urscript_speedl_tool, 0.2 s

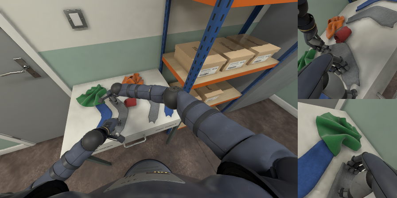R -257 588 441, -1 100 1, -71 -1 71, 46, tips 15 16 124, 21 77 125, 4 77 125, -13 78 122, -28 80 109. L -191 589 223, 1 100 5, -8 5 -100, 52, tips 15 -13 125, 21 -80 125, 4 -80 125, -13 -81 122, -28 -82 109. Base. Head -5 52. Camera 1408, 0 79 62, 100 0 0

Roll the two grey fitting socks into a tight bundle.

speedl(in_tool([0.001, 0.001, 0.007, 0.00, 0.00, 0.00]), a=5) # right
rq_move(133) # right
set_thumb([0.000, 0.000, 0.000]) # right
set_index([0.000, 0.000, 0.000]) # right
set_middle([0.000, 0.000, 0.000]) # right
set_ring([0.000, 0.000, 0.000]) # right
set_little([0.000, 0.000, 0.000]) # right
speedl(in_tool([0.001, 0.002, 0.012, -0.09, 0.01, 0.00]), a=5) # left
rq_move(117) # left
set_thumb([0.000, 0.000, 0.000]) # left
set_index([0.000, 0.000, 0.000]) # left
set_middle([0.000, 0.000, 0.000]) # left
set_ring([0.000, 0.000, 0.000]) # left
set_little([0.000, 0.000, 0.000]) # left
set_base([0.000, 0.000, 0.00])
set_head([0.00, 0.00])
